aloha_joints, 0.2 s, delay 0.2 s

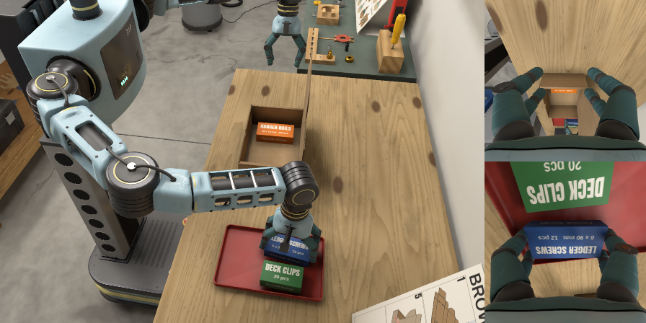R joints 80 41 -88 63 -94 82 30, 584 -306 877, 0 0 -100, -99 14 0, 101, tips 19 -57 132, 19 60 132, -19 60 132, -19 -57 132. L joints 72 52 -56 94 -90 102 41, 503 243 1020, 0 -21 -98, 100 3 0, 63, tips 19 40 131, 19 -40 131, -19 -40 131, -19 40 131. Torso joints 692. Base. Camera 575 -799 1675, -14 67 -73, 98 18 -2
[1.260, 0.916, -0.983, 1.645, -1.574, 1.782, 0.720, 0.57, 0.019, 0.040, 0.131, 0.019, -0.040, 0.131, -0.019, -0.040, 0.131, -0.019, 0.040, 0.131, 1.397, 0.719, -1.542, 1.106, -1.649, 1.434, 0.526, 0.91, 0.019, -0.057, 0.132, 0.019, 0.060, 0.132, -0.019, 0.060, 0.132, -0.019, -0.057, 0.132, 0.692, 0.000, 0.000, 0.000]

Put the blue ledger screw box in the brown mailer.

[1.260, 0.918, -0.982, 1.648, -1.573, 1.782, 0.721, 0.57, 0.019, 0.040, 0.131, 0.019, -0.040, 0.131, -0.019, -0.040, 0.131, -0.019, 0.040, 0.131, 1.516, 0.844, -1.551, 1.365, -1.603, 1.539, 0.657, 0.77, 0.019, -0.039, 0.134, 0.019, 0.034, 0.136, -0.019, 0.032, 0.135, -0.019, -0.030, 0.134, 0.692, 0.000, 0.000, 0.000]
